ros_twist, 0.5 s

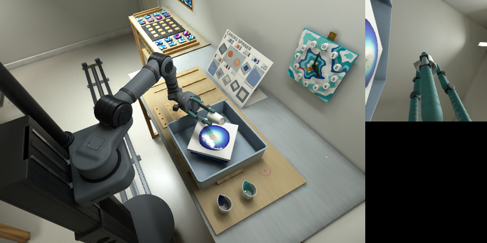R 537 16 1062, 22 -95 22, 82 30 49, 50. Base. Camera 233 -469 1737, 20 60 -77, 90 -42 -9

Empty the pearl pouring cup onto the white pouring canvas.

twist: {linear: {x: 0.005, y: -0.017, z: -0.016}, angular: {x: 0.42, y: 0.11, z: 0.00}}
gripper: {position: 0.049}
cmd_vel: {linear: {x: 0.000, y: 0.000}, angular: {z: 0.000}}
